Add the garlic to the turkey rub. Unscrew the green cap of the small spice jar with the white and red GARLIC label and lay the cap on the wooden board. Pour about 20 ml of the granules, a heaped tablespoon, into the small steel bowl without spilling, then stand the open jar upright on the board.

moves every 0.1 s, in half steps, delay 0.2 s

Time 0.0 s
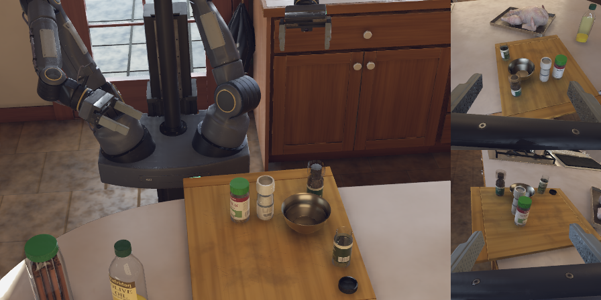C537 R438753618589537474484473405110e368708706 L550729669490542410402510516110e479712733

hold
R508502497501500503500
R519506494504502509500
R538514488507504517500
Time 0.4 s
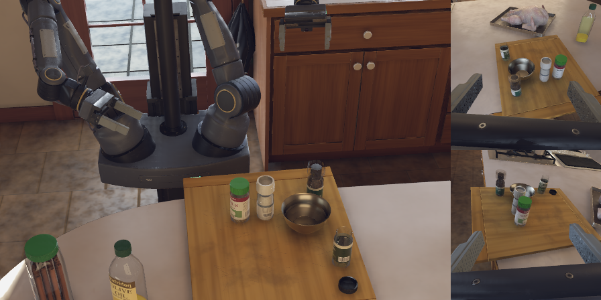C537 R439753618589537474484473405110e368708706 L550729669490542410402510516110e479712733

R554520482510504525500
R564524479513504531500
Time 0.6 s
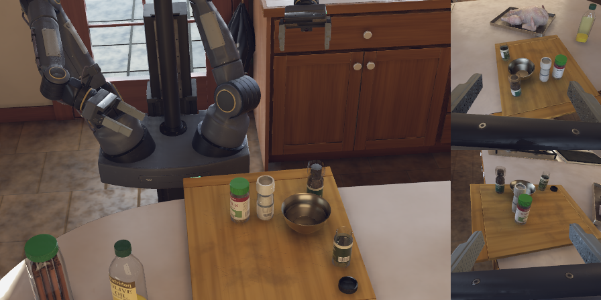C537 R441754617587542474484474405110e368708705 L550729669490542410402510516110e479712733

R567526478515506532500
R569526479513506531500
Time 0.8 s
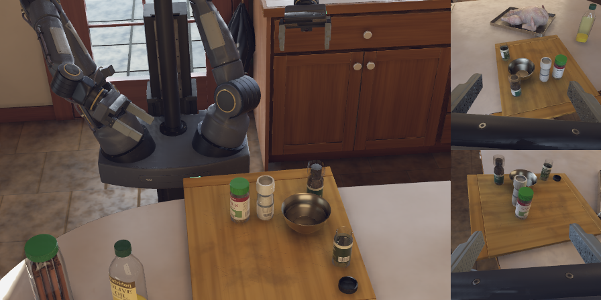C537 R448757615582552475486476404110e369706700 L550729669490542410402510516110e479712733

R569526479512506533494
R569524479514508534500
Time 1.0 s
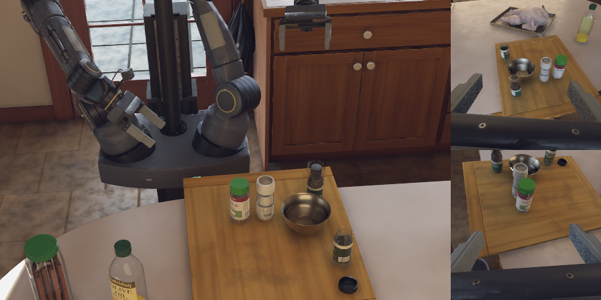C537 R455760613574563477486480403110e372704693 L550729669490542410402510516110e479712733

R569524479514508534488
R567524478512508533500
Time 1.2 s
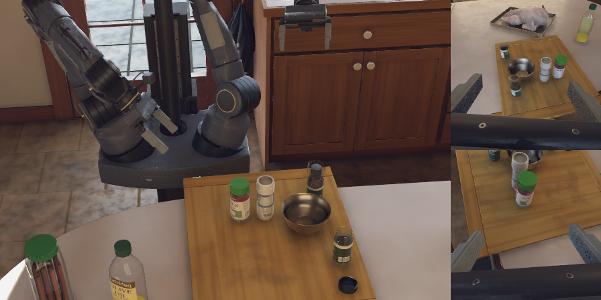C537 R463763611565573479487483402110e375703684 L550729669490542410402510516110e479712733

R565524477513506531483
R566522480515506532500
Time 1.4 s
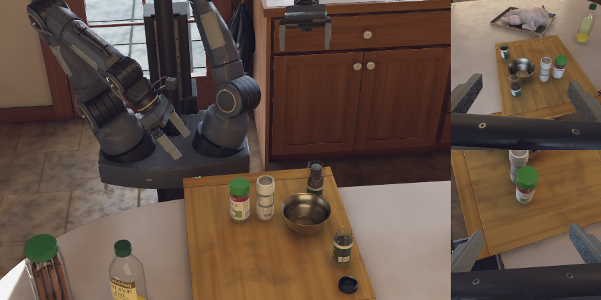C537 R471765608554582481486486402108e382701674 L550729669490542410402510516110e479712733

R566522480514506534494
R565522482512506533500
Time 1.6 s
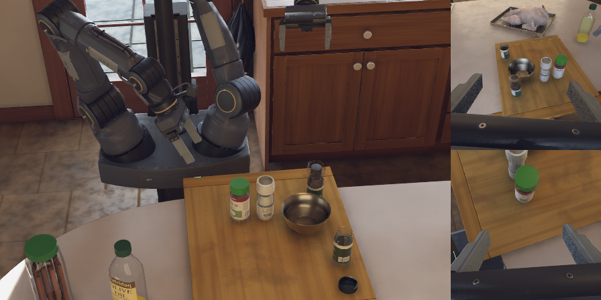C537 R478768606543589485486490402093e390701665 L550729669490542410402510516110e479712733

R566522480513506531494
R566528480513506531500
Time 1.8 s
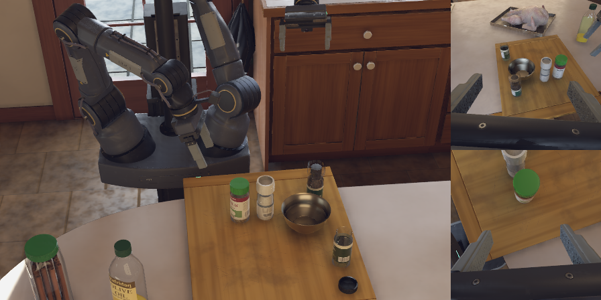C537 R486770604530595489485493401087e402703657 L550730669490542410402510516110e479712733

R565534482511506530495
R555532485510504525500
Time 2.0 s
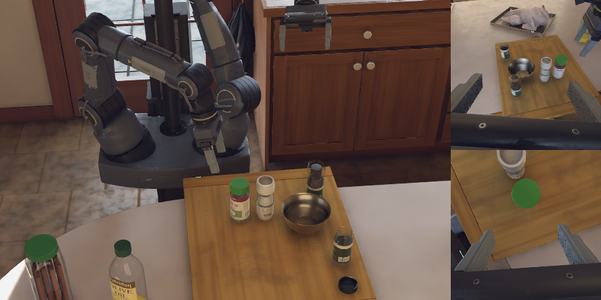C537 R493773601518598493483497402081e415706650 L550730669490542410402510516110e479712733

R541526489507504517500
R521514493504502511500
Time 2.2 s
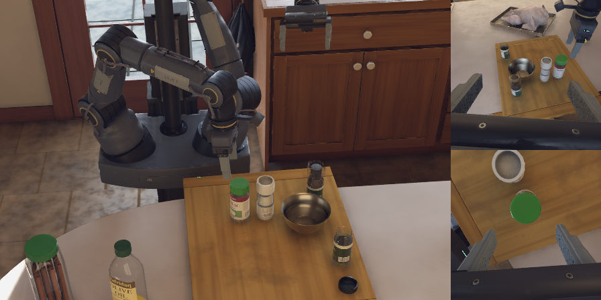C537 R500777599506600498481499402076e428712645 L550730669490542410402510516110e479712733

R505504498
hold
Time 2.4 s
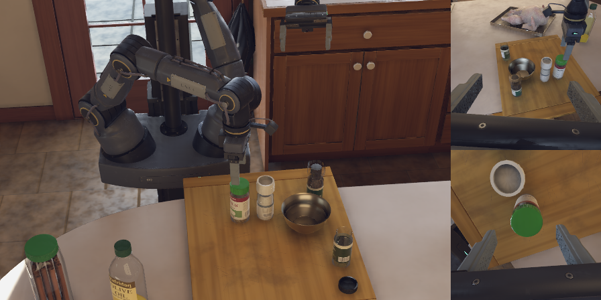C537 R505780598500600500480500402076e438718642 L550730669490542410402510516110e479712733

hold
hold
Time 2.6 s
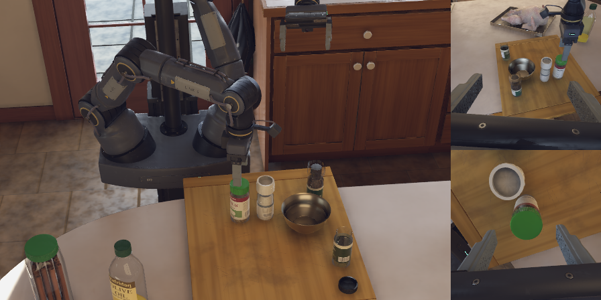C537 R505780598499600500480500402076e440720642 L550730669490542410402510516110e479712733

hold
hold
R497496501
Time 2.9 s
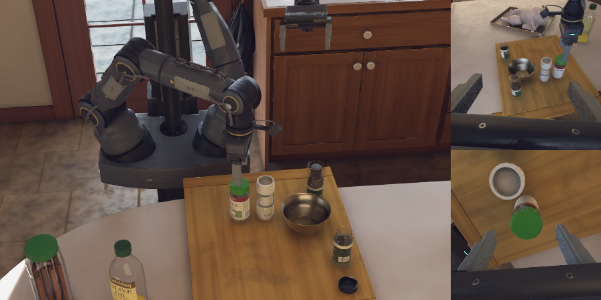C537 R505780598499600500480500402076e440720642 L550730669490542410402510516110e479712733

hold
hold
R497500501500500500492 L497500501
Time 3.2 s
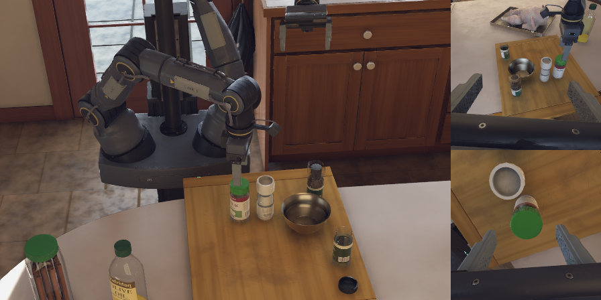C537 R505780598500600500480500402076e440720642 L550730669490542410402510516110e479712733

R496510503 L492504494500502500500
R496524503 L483510485501506498500
R496534500499500497500 L474518471500510496500
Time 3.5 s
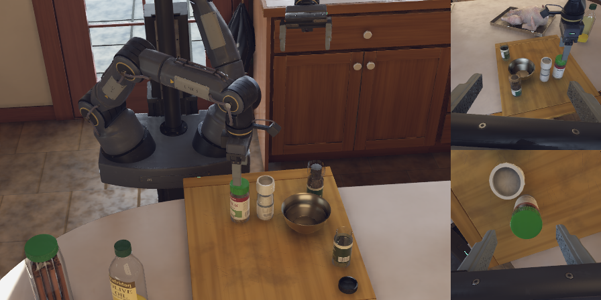C537 R505780598499600500480500402076e440720642 L550730669490542410402510516110e479712733

R496540500 L468524461500512496500
R496536500 L459532452500514496500
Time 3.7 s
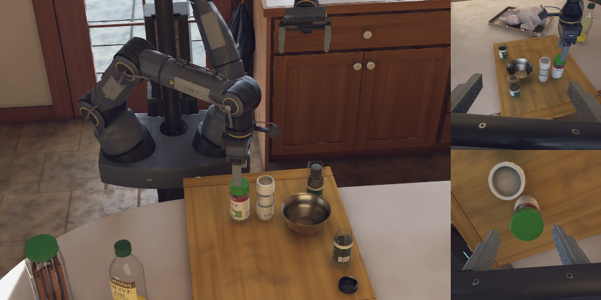C537 R505782598499600500480500402068e440720642 L549731667488543410402511518110e479712733

R497528501500502500460 L454536450498516495500
R497516501500502500460 L453538447499518493500
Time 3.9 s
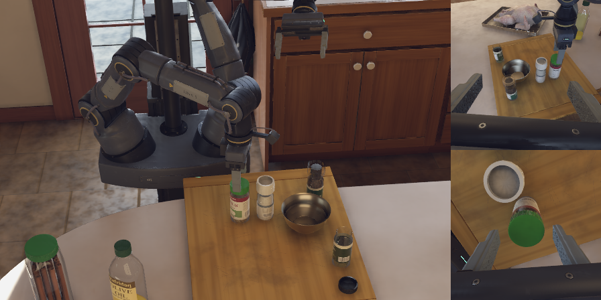C537 R504787598500600500480500402068e439720641 L546734663485543411403512523110e479713734

R497504501500500500460 L454538445501518494500
R497500501500498500490 L452538444501518494500
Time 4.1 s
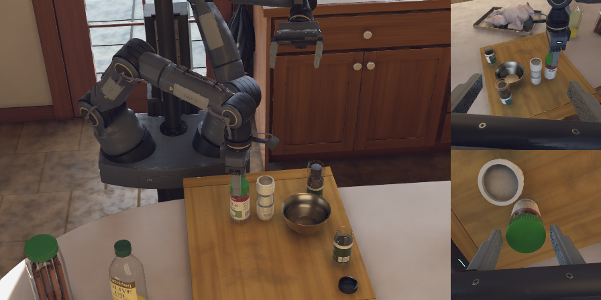C537 R504790598500600500479500402054e439720641 L541738657480543412405514528110e479713735

R499500502500500500490 L452538444500518496500
R499500502500500500490 L454538445500518496500
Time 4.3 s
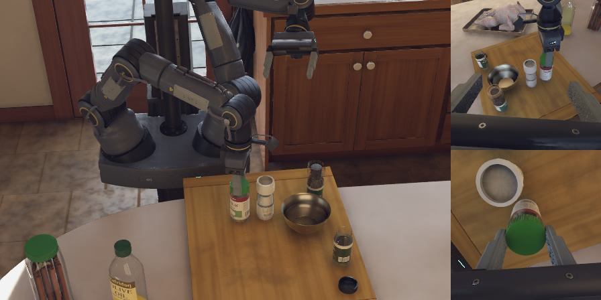C537 R504791598500600500479500402047e439720641 L536742651475544414408516535110e480713735

L454538445499518493496
L453538447499518493500
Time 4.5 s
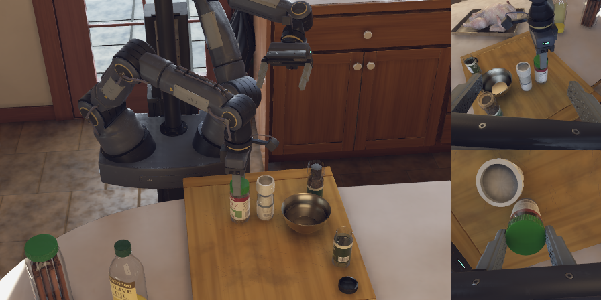C537 R504791598500600500479500402047e439720641 L531747644470545416411518541110e483712736

R497498501 L455538448500518496492
R491484500499500497500 L456538446500518496500
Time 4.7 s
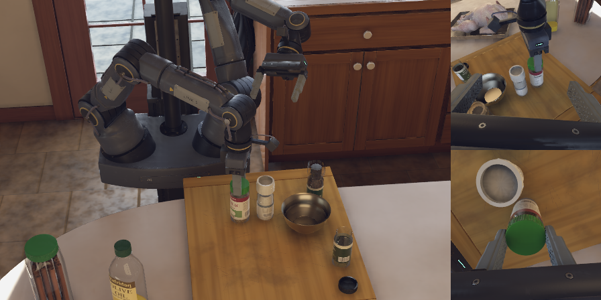C537 R504791598500600500480500402047e440720641 L526751638465546418414520548110e487711735

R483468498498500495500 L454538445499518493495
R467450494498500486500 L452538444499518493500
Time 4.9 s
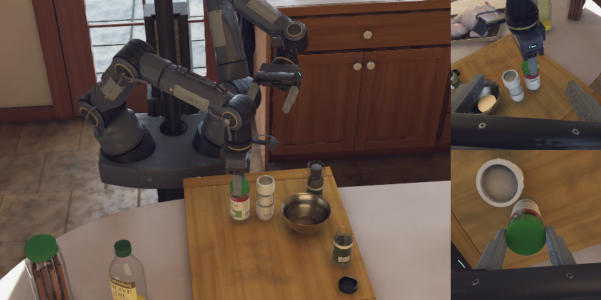C537 R504791598500600500480500402047e440720641 L521756632461546421418522553102e492709734

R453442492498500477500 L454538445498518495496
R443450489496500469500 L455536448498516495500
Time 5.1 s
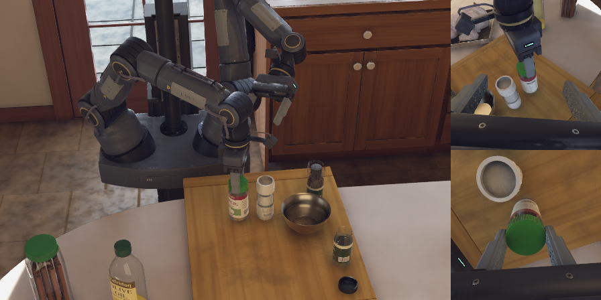C537 R503788598502600499480500402047e437718641 L517760625456547424423524559097e499707731

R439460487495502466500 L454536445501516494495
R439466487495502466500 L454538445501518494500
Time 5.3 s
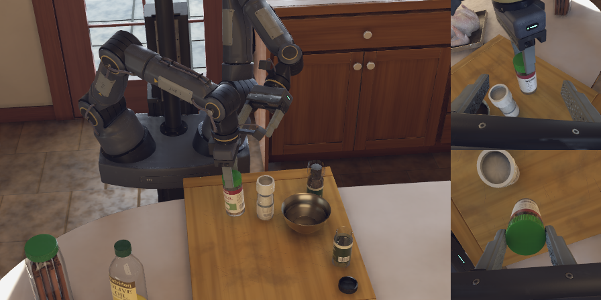C537 R498782596511599499480501402049e429714643 L512765619452548427428525564093e507704726

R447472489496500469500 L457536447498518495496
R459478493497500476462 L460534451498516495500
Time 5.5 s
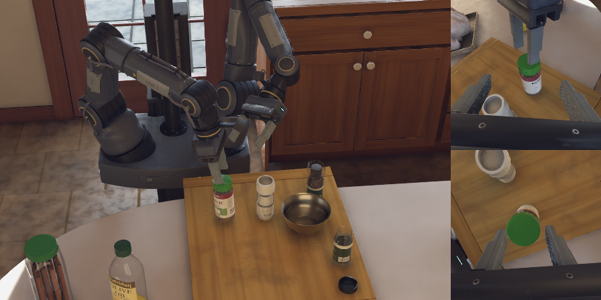C537 R491777595523597497479502402049e417709645 L507769613448550430433527569088e515702720

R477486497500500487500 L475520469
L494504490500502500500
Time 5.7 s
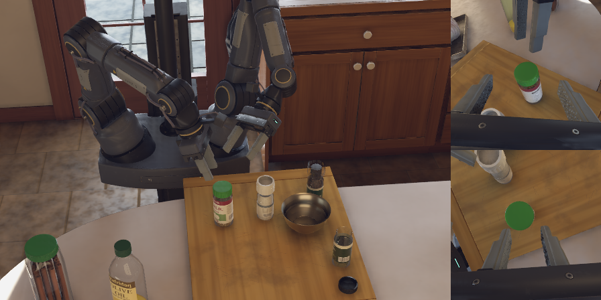C537 R486774593535594495479502402037e407707648 L502773607445551434438528573084e523701711

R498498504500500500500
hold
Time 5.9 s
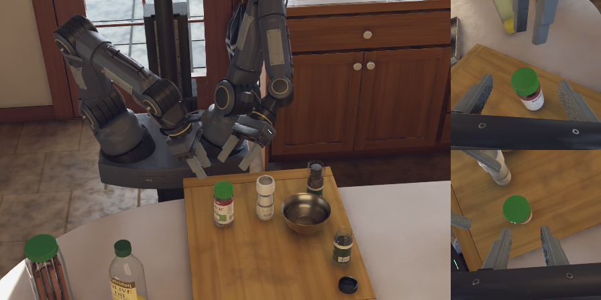C537 R483773592540591495480503402037e403706649 L499776603443552436442529576084e527701705

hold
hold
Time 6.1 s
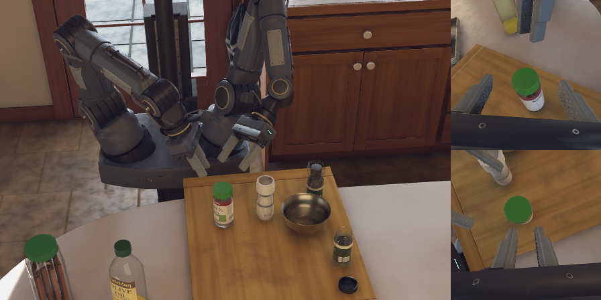C537 R483773593541591495480503402015e403706649 L499776603442552437442529576084e528701705

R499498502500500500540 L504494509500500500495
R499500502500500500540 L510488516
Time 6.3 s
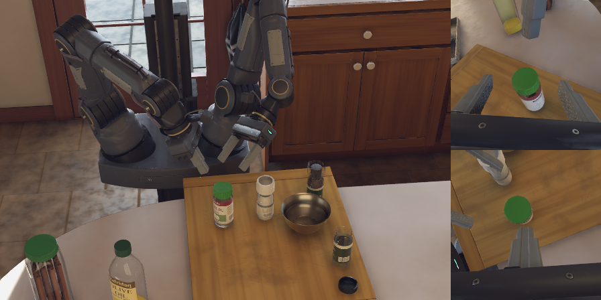C537 R483773593540591495480503402000e403706649 L499776603442552437442529576084e528701705

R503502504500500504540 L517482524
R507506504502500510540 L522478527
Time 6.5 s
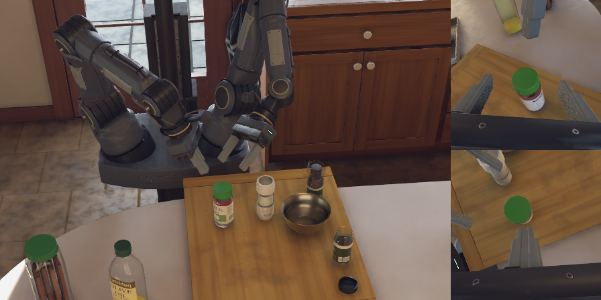C537 R483773592540591495480503402000e403706649 L499776603442552437442529576084e527701706

R515514505502500519540 L520480523
R521520506503500526540 L513486518
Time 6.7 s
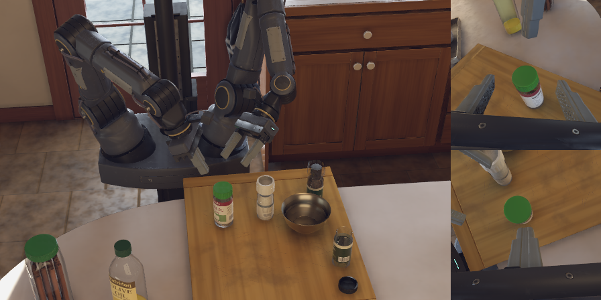C537 R483773593539592495480503402000e404706649 L501774606442552437442529576079e525701709

R526522506503498529540 L506494510
R529522505504498531535
